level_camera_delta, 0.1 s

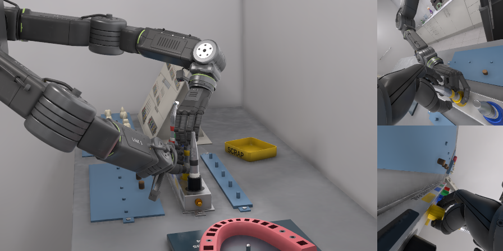R -10 459 1382, 78 41 48, -52 -1 85, 20, tips 13 23 104, 22 57 106, 7 54 105, -8 35 48, -18 35 43. L -13 382 1379, 0 100 -1, 46 0 89, 47, tips 13 -9 104, 18 -69 106, 3 -69 105, -11 -69 102, -23 -71 91. Base. Camera 514, -1 25 97, 100 3 0

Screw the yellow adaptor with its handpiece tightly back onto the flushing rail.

R497501500500512500485t506539478i494473488m497479488r499501500l500500500 L499487499500500500501t500500500i500500500m500500500r500500500l500501500
